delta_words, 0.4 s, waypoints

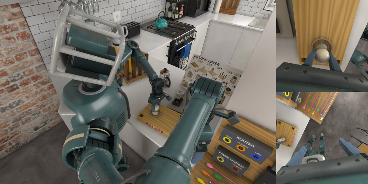R 162 461 296, 0 100 0, 4 0 -100, 110. L 117 817 788, 0 100 0, -71 0 -70, 41. Base. Camera 899, 0 65 76, 100 0 0

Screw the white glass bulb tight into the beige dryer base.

R right 0 L right 1 near 1 open 15 B500500500
